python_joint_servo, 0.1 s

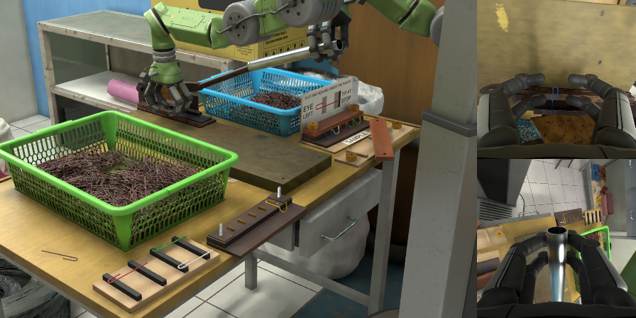R joints -42 -29 82 73 151 165 68, 225 144 280, -45 45 -77, -11 83 55, 0, tips 19 -6 146, 18 2 145, -18 4 145, -18 -4 145. L joints 17 38 17 34 37 -109 -139, 629 353 60, 1 -3 -100, 92 38 0, 31, tips 18 23 130, 18 -24 131, -18 -23 131, -18 23 131. Torso joints 731. Base. Camera -819 983 621, 79 -46 -41, -51 -86 -1
right.servo_j([-0.729, -0.513, 1.423, 1.282, 2.638, 2.876, 1.183])
right.gripper.move(0.000)
right.move_thumb(0.019, -0.006, 0.146)
right.move_index(0.018, 0.002, 0.145)
right.move_middle(-0.018, 0.004, 0.145)
right.move_ring(-0.018, -0.004, 0.145)
left.servo_j([0.290, 0.665, 0.304, 0.600, 0.643, -1.903, -2.427])
left.gripper.move(0.031)
left.move_thumb(0.018, 0.023, 0.130)
left.move_index(0.018, -0.024, 0.131)
left.move_middle(-0.018, -0.023, 0.131)
left.move_ring(-0.018, 0.023, 0.131)
torso.move(0.731)
base.move(0.000, 0.000, 0.000)

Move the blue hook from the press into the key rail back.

right.servo_j([-0.732, -0.507, 1.425, 1.278, 2.636, 2.879, 1.187])
right.move_thumb(0.019, 0.027, 0.123)
right.move_index(0.018, -0.038, 0.111)
right.move_middle(-0.018, -0.037, 0.111)
right.move_ring(-0.018, 0.038, 0.111)
left.servo_j([0.275, 0.661, 0.290, 0.600, 0.628, -1.867, -2.409])
left.gripper.move(0.025)
left.move_thumb(0.018, 0.022, 0.130)
left.move_index(0.018, -0.019, 0.131)
left.move_middle(-0.018, -0.019, 0.131)
left.move_ring(-0.018, 0.019, 0.131)
